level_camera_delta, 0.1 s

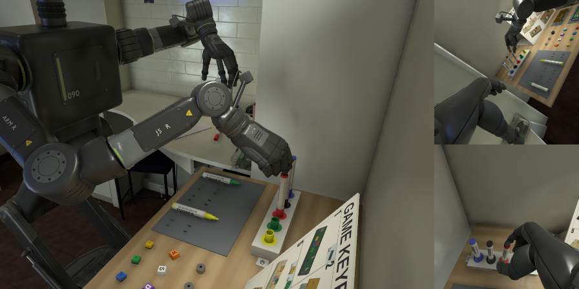R 133 353 599, 28 87 40, 80 2 -60, 22, tips 15 21 125, 15 73 126, 6 44 74, -10 41 66, -21 39 60. L -4 247 935, 0 100 -1, -60 1 80, 96, tips 15 12 123, 21 -106 124, 4 -106 125, -13 -107 122, -28 -104 102. Base. Camera 513, 0 45 89, 100 -1 0

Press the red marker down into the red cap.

R500509499500500500501t500500500i500500500m500500500r500500500l500500500 L499500500 B500500500
